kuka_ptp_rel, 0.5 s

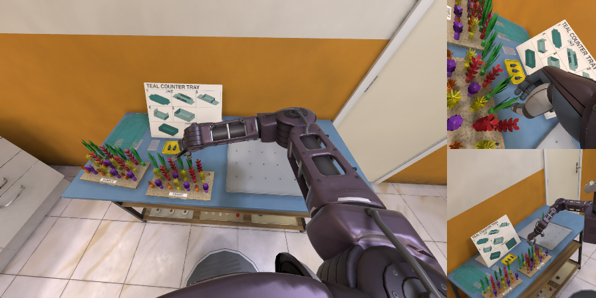R joints 82 21 -100 99 46 -61 68, 521 52 161, 0 0 -100, 91 42 0, 13, tips 12 26 104, 20 53 105, 5 52 105, -9 36 47, -18 35 43. Torso joints 730. Base. Head -12 50. Camera 127 -17 647, 63 -13 -77, -20 -98 0

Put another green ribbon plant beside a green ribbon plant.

PTP_REL {A1 0.66, A2 -0.22, A3 0.55, A4 0.13, A5 0.92, A6 -0.64, A7 -0.33}
GRIP(27.1)
SET_thumb({thumb_x 0.4, thumb_y -13.4, thumb_z 2.7})
SET_index({index_x 0.8, index_y 9.1, index_z 1.4})
SET_middle({middle_x 0.5, middle_y 9.8, middle_z 2.0})
SET_ring({ring_x 0.1, ring_y -1.7, ring_z 5.4})
SET_little({little_x -0.3, little_y -1.0, little_z 3.9})
